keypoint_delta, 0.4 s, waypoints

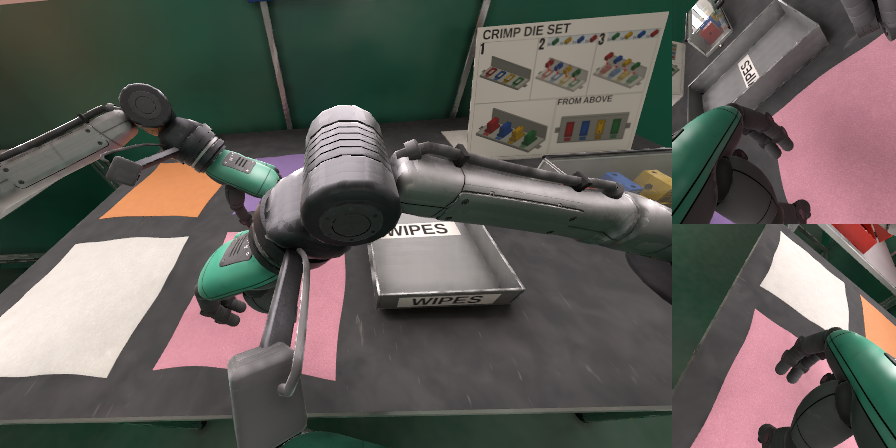R -109 264 110, -3 100 1, -99 -3 14, 50, tips 15 14 124, 23 80 125, 6 79 126, -10 40 66, -22 39 60. L -139 284 284, 2 100 -1, -100 2 7, 50, tips 15 -14 124, 24 -79 126, 7 -79 125, -10 -41 66, -21 -39 60. Base. Head 12 28. Camera 341, -5 71 70, 100 6 0

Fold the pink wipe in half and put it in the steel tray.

R465534493504500504494498494t500500500i500500500m500499500r500500500l500500500 L507516510495501501504501500t500500500i500500500m500501500r500500499l500500500 B500500500
